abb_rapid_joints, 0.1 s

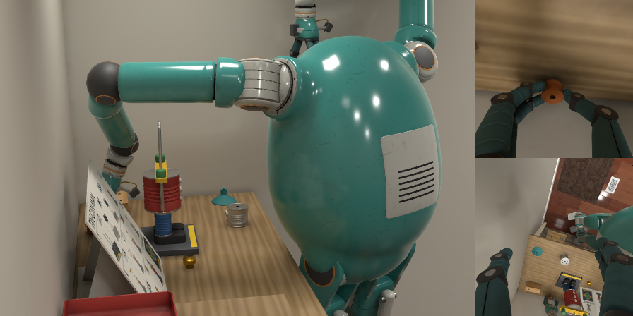R joints -25 145 58 118 -44 77 67, 308 -182 380, 0 -1 -100, -99 17 0, 126, tips 0 -75 146, 12 74 147, -12 74 147. L joints 82 68 -108 97 -116 59 -147, 473 413 30, 19 34 -92, -89 46 -1, 24, tips 0 21 144, 12 -20 146, -12 -20 146. Torso joints 486. Base. Camera -1256 1324 745, 75 -60 -27, -63 -78 -2
T_ROB_R: MoveAbsJ [-25.1,144.7,58.5,117.5,-44.5,77.4,67.0], vmax, fine, tool0;
T_ROB_R: g_MoveTo 126.1;
T_ROB_R: Set_thumb [0.0,-74.9,145.6];
T_ROB_R: Set_index [11.5,73.6,146.7];
T_ROB_R: Set_middle [-11.5,73.6,146.7];
T_ROB_L: MoveAbsJ [82.4,68.4,-108.0,96.7,-116.0,59.1,-147.3], vmax, fine, tool0;
T_ROB_L: g_MoveTo 24.0;
T_ROB_L: Set_thumb [0.0,20.6,144.5];
T_ROB_L: Set_index [11.5,-20.5,145.8];
T_ROB_L: Set_middle [-11.5,-20.4,146.0];
Set_torso [485.9];
Set_base [0.0,0.0,0.0];

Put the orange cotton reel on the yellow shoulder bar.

T_ROB_R: MoveAbsJ [-25.2,144.7,58.5,117.5,-44.5,77.4,66.9], vmax, fine, tool0;
T_ROB_L: MoveAbsJ [85.8,71.0,-106.6,100.6,-112.5,64.5,-144.3], vmax, fine, tool0;
T_ROB_L: g_MoveTo 9.4;
T_ROB_L: Set_thumb [0.0,5.6,138.5];
T_ROB_L: Set_index [11.5,-7.5,141.8];
T_ROB_L: Set_middle [-11.5,-7.4,142.0];
